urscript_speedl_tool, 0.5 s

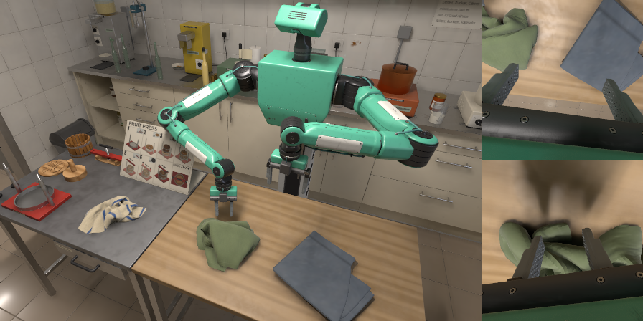R -77 928 913, -1 97 -26, 100 1 -2, 50. L 151 647 768, 0 100 0, 91 0 -41, 110. Camera 985, 0 58 82, 100 0 0

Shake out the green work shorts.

speedl(in_tool([-0.003, 0.003, 0.079, -0.01, 0.00, -0.02]), a=5) # right
rq_move(139) # right
speedl(in_tool([0.000, 0.000, 0.000, 0.00, 0.00, 0.00]), a=5) # left
rq_move(0) # left
